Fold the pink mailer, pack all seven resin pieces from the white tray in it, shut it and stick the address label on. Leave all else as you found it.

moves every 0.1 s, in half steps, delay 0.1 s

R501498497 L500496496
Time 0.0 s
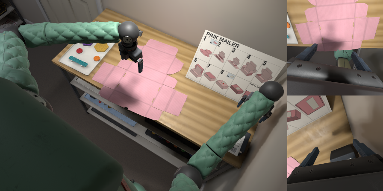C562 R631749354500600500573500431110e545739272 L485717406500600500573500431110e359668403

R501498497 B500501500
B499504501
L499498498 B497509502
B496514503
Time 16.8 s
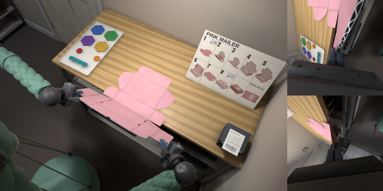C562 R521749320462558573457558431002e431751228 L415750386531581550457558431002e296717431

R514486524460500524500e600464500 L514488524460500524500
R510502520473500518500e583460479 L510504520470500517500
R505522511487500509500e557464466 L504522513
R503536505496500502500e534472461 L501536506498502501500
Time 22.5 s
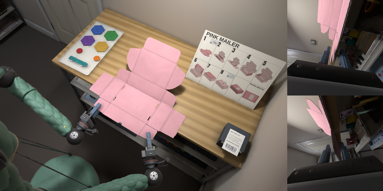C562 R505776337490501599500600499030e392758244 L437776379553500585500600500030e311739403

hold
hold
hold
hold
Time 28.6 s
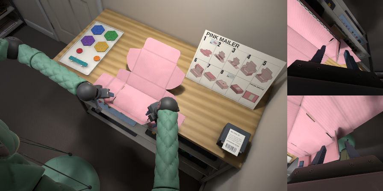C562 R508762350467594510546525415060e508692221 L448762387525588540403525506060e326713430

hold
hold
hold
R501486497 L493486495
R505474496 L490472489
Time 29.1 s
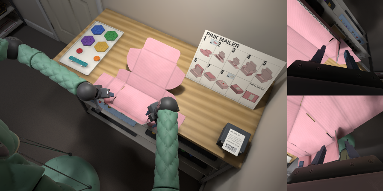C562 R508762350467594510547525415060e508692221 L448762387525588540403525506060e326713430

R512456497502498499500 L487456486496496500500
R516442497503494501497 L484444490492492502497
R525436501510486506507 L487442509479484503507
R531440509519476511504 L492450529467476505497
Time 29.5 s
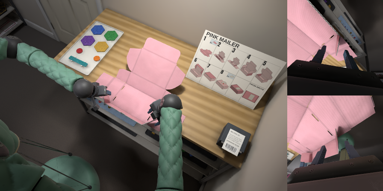C562 R512751350465593511550528418057e510686219 L446751386522591534403524498057e325712431

R541456516525466515500 L495462549455468509500
R551472522530458516504 L496472564449464509496
R557488526533454517500 L496484573447460510500
R560494526533456517500 L493492572447460510497
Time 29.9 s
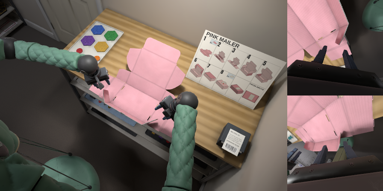C562 R521745353453586517564547439051e511687222 L445746397512599509405514471051e321714431

R563498525533454517500 L493496572446460508500
R559500525533454517495 L493498572446462508500
R556502528533454517500 L493502572447462510500
R550506534533456517497 L497504571449462509495
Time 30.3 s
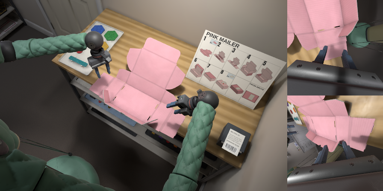C562 R535746359435574518570567477046e511694235 L445746412507596471418489444048e317717428

R543510543533456517500 L508508567447460510500
R534514550532454515500 L520512564446460508497
R525518557532454515500 L532516556448462508500
R523518560530454516495 L539518552449462509500
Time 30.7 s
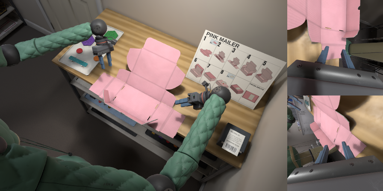C562 R545749369421561511562577517043e511700258 L448748427513578439438459433040e319721425

R517516554526462512500e508472652 L536518542457468508500
R511512546520470510500e519444631 L531514536467474505500
R510510535517474507500e521428625 L528512531471476505500
R509514531516478506500e509434632 L528516526476480505503
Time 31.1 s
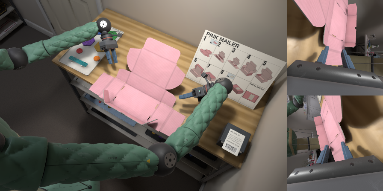C562 R549753380414550499545577546038e513696284 L456752436525558422455436438040e328723420

R505520529513484505500e493446637 L528526522481484503500
R497526526508488503500e478460638 L528532517486488503500
R493522517504494500500e474480611 L520528508492494502495
R488518508 L511522499
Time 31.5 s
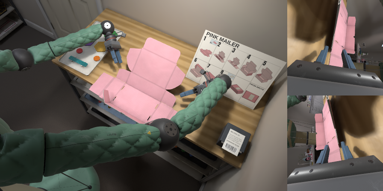C562 R550759386412547493536574557038e515685303 L462758441532547418464426443043e336722418

R488510497 L505510496
L500498496
hold
hold
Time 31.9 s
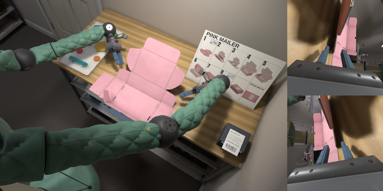C562 R550761387412547494536574557038e515684306 L464761440532547418464426443038e339722417

R491496500
hold
hold
L497496499
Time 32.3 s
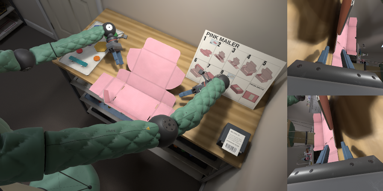C562 R550761387412547494536574557038e514684306 L464761441532547418464426443038e339722417

hold
hold
hold
hold
L495496498
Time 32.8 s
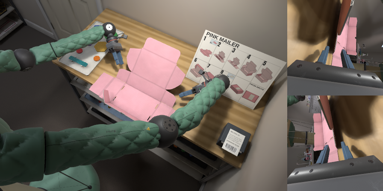C562 R550761387412547494536574557038e514684306 L464761441532547418464426443038e339722417

hold
hold
hold
R484500494 L502500490
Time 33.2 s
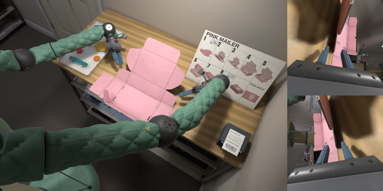C562 R550761387412547494536574557038e514684306 L463761441532547418464426443038e338722417

R472506494 L506506479
R459514493 L510516466
R450520493 L512522456
R450522493 L514522455
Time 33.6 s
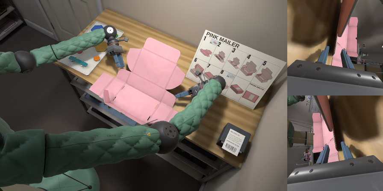C562 R544764386412548493536574557038e515686301 L466764436532547418464426443038e339723415

R455518495 L513518463500498500500
R467510496 L507510474
R481504498 L502506486
L499502494
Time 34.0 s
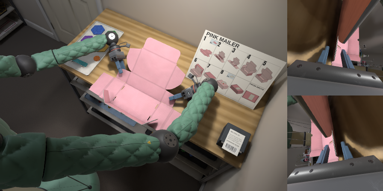C562 R536768386412548494536574557038e515690294 L468767429533547418464426443038e340726411

hold
R495496498
R495496498500500500462 L497496499500500500461
hold
hold
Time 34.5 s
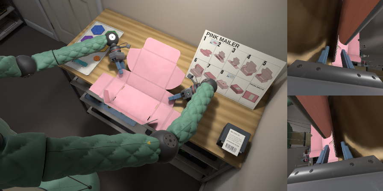C562 R536768386412547494536574557038e515690294 L468768428532547418465426443038e340726410

hold
hold
hold
hold
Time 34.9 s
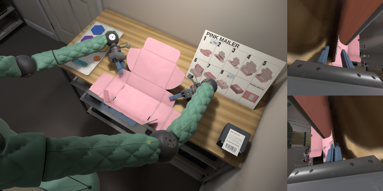C562 R536768386412547494536574557002e515690294 L468768428532547418465426443030e340726410

hold
hold
hold
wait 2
R494494496498506492500 L496494495506494504500
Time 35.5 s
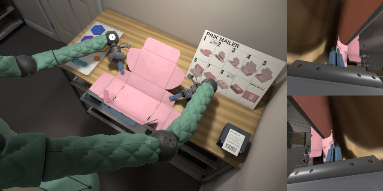C562 R536768386412547493536574557002e515690294 L468768428532547418464426443002e340726410

R492490493497514484500 L495490494513486509500
R488486488493526472500 L494486487522474518500
R485482487490536462500e528468408 L493482481528462526500
R480482487488542457500 L493482477534456528500
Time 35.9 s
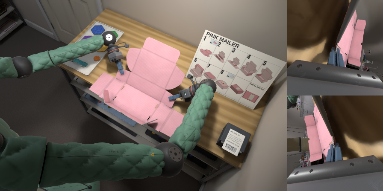C562 R535766384420560503554570548002e518688282 L468766427537560429481430431002e334729410

R479482488487546455500 L495482476534454528500
R474484488489550454500 L498484477535452530500
R475486490490550456500 L502486477534450528500
R474488493489550459500 L505488478533450526500
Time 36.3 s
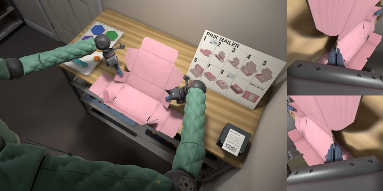C562 R531763382448583521585549517002e524677257 L467763422542583462522450416002e322732410

R472490494490552461500 L506490477533448526500
R471492496490550462500 L508492476530448525500
R471494496490552462500 L510494475530446525500
R470498499491554464500 L511496477531446523500
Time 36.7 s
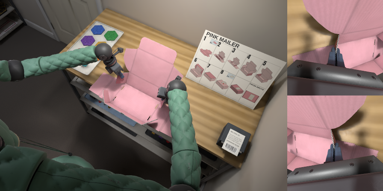C562 R525761381486595528595521478002e526669246 L468761417531595499562478424002e325733408

R471498501495554467500 L512498479528446520500
R473500504494552470500e496528538 L513500480527446518500
R478500506496548473500 L512500483523452515500
R487500506497530484500 L507500492512472510500
